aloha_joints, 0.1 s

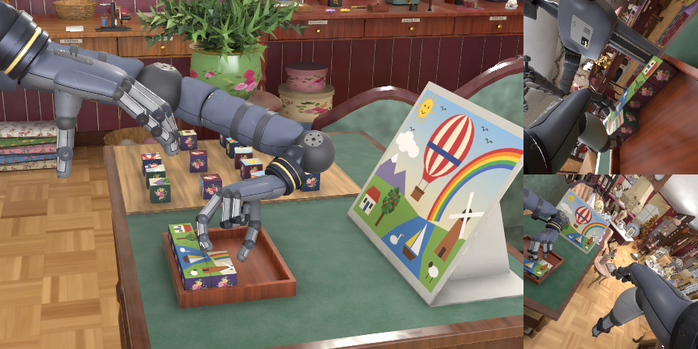R joints 77 60 -39 134 74 -92 47, 444 -195 313, 20 6 -98, 93 32 21, 96, tips 15 -12 123, 21 106 124, 4 106 125, -13 107 122, -28 104 102. L joints 76 21 -90 44 143 -106 -138, 525 97 61, -20 -52 -83, 86 31 -40, 46, tips 15 -14 124, 24 -76 126, 6 -76 125, -10 -42 56, -22 -42 51. Torso joints 596. Camera 670 -951 578, -8 93 -35, 100 9 2
[1.326, 0.358, -1.574, 0.765, 2.498, -1.846, -2.413, 0.48, 0.015, -0.014, 0.124, 0.024, -0.076, 0.126, 0.006, -0.076, 0.125, -0.010, -0.042, 0.056, -0.022, -0.042, 0.051, 1.337, 1.046, -0.680, 2.345, 1.297, -1.599, 0.818, 1.00, 0.015, -0.012, 0.123, 0.021, 0.106, 0.124, 0.004, 0.106, 0.125, -0.013, 0.107, 0.122, -0.028, 0.104, 0.102, 0.596]

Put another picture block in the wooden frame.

[1.361, 0.397, -1.561, 0.833, 2.521, -1.842, -2.356, 0.63, 0.015, -0.009, 0.124, 0.024, -0.084, 0.126, 0.006, -0.084, 0.125, -0.010, -0.040, 0.062, -0.022, -0.041, 0.055, 1.334, 1.047, -0.682, 2.347, 1.294, -1.597, 0.819, 1.00, 0.015, -0.012, 0.123, 0.021, 0.106, 0.124, 0.004, 0.106, 0.125, -0.013, 0.107, 0.122, -0.028, 0.104, 0.102, 0.597]
